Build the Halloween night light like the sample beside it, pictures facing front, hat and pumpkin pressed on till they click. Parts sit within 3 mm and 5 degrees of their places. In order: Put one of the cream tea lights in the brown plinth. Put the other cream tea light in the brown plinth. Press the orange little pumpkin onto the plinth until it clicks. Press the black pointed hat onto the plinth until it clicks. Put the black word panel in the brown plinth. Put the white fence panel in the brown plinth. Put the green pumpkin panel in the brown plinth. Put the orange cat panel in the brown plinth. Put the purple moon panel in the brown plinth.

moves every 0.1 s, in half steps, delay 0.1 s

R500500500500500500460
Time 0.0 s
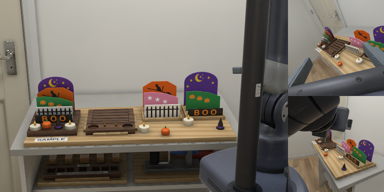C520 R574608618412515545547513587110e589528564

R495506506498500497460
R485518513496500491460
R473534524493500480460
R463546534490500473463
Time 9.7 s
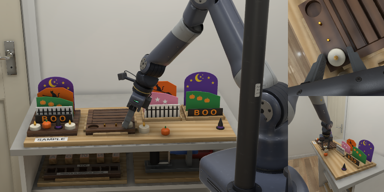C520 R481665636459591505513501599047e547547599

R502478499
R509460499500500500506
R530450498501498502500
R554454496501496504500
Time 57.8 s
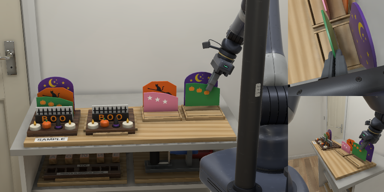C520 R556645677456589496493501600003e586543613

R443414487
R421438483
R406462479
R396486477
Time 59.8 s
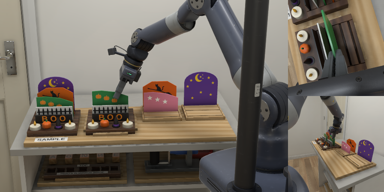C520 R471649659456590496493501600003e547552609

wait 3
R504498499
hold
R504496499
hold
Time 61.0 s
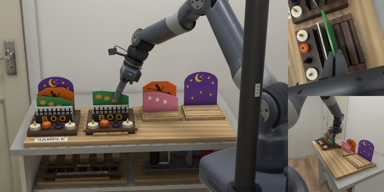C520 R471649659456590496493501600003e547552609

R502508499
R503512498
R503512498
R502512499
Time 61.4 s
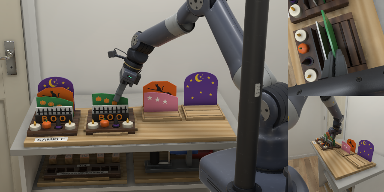C520 R471651659456590496493501600003e546553610

R502510499
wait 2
R502502499500500500510
R502502499500500500505
R502494499
R502482499
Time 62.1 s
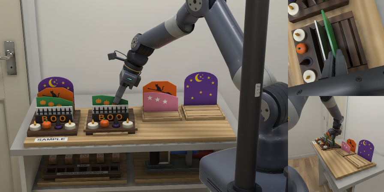C520 R471653659456590496493501600003e545554610

R503466500
R504454499
R509450506500500500517
R519452513
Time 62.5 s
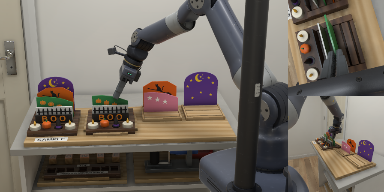C520 R471647659456590496493501600006e547552608

R540458528
R564470547
R580480558
R585486562
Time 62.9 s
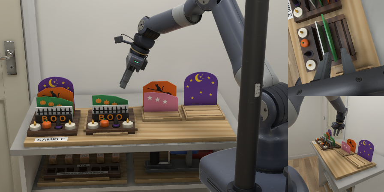C520 R479638665456590496493501600023e553549609

R585486562
R585486562501500502500
R580488558
R569492551
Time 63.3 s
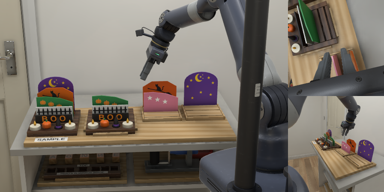C520 R497635679455589496493501600023e561549614

R553502538
R532512524
R516512508
R507506502500500500500
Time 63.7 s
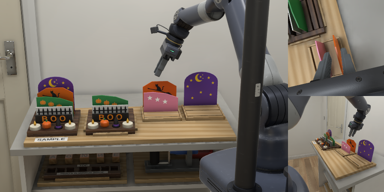C520 R508636688455589496493501600023e566551619

hold
hold
hold
hold
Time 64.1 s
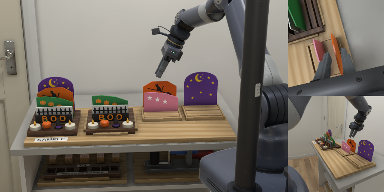C520 R509637688455589496493501600023e566551619

hold
R500498497
hold
hold
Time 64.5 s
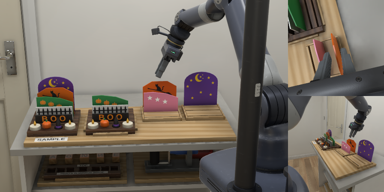C520 R509637688455589496493501600023e566551619

hold
R506520495
R511542495
R511548495
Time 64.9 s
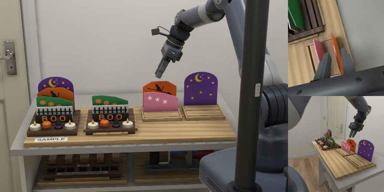C520 R509639688455589496493501600023e566551620

R509540496
R505528496
R502516499
R502506499
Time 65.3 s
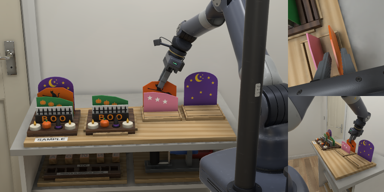C520 R511648687455589496493501600023e565553622

hold
R502498499499500498477
hold
R500498497
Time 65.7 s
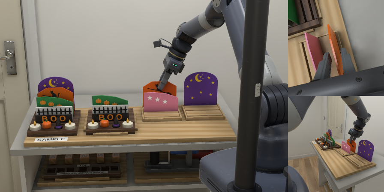C520 R511649688455589496493501600022e565554623

hold
hold
hold
hold
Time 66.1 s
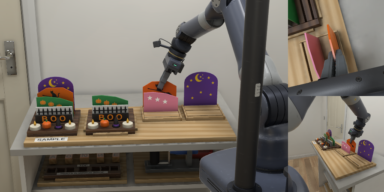C520 R511649687456589496493501600004e565554623

hold
R502480499
R498460497
R475448496
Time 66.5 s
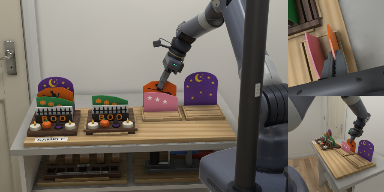C520 R511647687455589496493501600004e565554622

R448448493
R422466488
R403484479
R399498470501500502500
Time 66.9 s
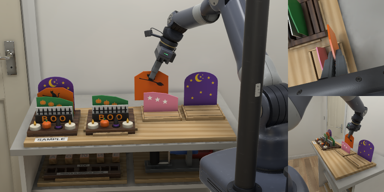C520 R500638686456590496493501600004e561553619

R402500457
R410500444
R420500437
R430502437
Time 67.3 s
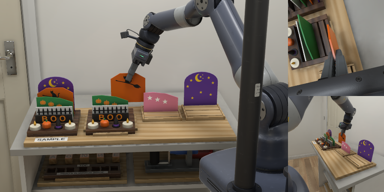C520 R479638677456590496493501600004e551555616

R447504444
R467512462
R484516477
R496512491
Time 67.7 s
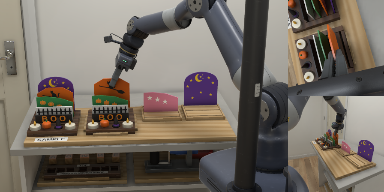C520 R466640666455589496493501600004e546555611

hold
hold
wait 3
R504496499
hold
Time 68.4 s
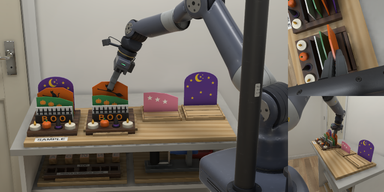C520 R465642665455589496493501600004e545555611

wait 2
R502500499
R500504497
R500508497
R503510498
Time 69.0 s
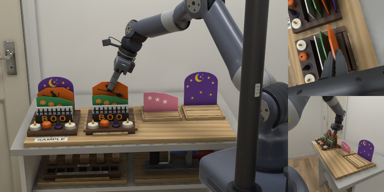C520 R465642665455589496493501600004e545556611

R503510498
R503510498
R502510499
R502510499
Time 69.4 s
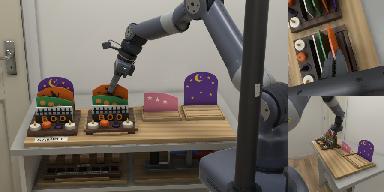C520 R465645665455589496493501600004e544556612

hold
hold
R504500499500500500510
R503500500500500500505
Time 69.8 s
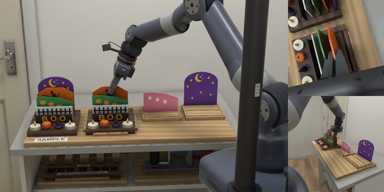C520 R465646665455589496493501600004e544557612

R503498500
R502484499
R503470498
R503456498
